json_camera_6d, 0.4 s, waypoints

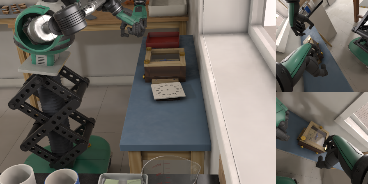R -23 -247 1573, 6 88 48, 98 5 -21, 23, tips 17 21 106, 17 73 108, 6 44 74, -10 40 66, -21 39 60. L -5 -299 1749, 7 88 47, 14 -48 87, 23, tips 16 -20 106, 17 -73 107, 6 -43 75, -10 -41 66, -22 -39 60. Base. Camera 1552, -7 -88 -47
{"right": {"position": [-0.023, -0.247, 1.573], "rotation": [0.212, -0.481, 0.851, 0.976, 0.053, -0.213], "gripper": 0.023, "thumb": [0.017, 0.021, 0.106], "index": [0.017, 0.073, 0.108], "middle": [0.006, 0.044, 0.074], "ring": [-0.010, 0.040, 0.066], "little": [-0.021, 0.039, 0.060]}, "left": {"position": [-0.005, -0.299, 1.749], "rotation": [-0.988, -0.010, 0.157, 0.142, -0.477, 0.867], "gripper": 0.023, "thumb": [0.016, -0.020, 0.106], "index": [0.017, -0.073, 0.107], "middle": [0.006, -0.043, 0.075], "ring": [-0.010, -0.041, 0.066], "little": [-0.022, -0.039, 0.060]}, "base": [0.000, 0.000, 0.000]}

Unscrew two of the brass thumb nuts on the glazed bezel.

{"right": {"position": [-0.023, -0.248, 1.574], "rotation": [0.212, -0.481, 0.851, 0.976, 0.053, -0.213], "gripper": 0.023, "thumb": [0.017, 0.021, 0.106], "index": [0.016, 0.073, 0.108], "middle": [0.006, 0.044, 0.074], "ring": [-0.009, 0.040, 0.066], "little": [-0.021, 0.039, 0.059]}, "left": {"position": [-0.005, -0.300, 1.750], "rotation": [-0.988, -0.010, 0.157, 0.142, -0.477, 0.867], "gripper": 0.023, "thumb": [0.016, -0.021, 0.107], "index": [0.016, -0.073, 0.108], "middle": [0.006, -0.043, 0.075], "ring": [-0.010, -0.040, 0.066], "little": [-0.021, -0.039, 0.060]}, "base": [0.046, -0.072, 0.000]}
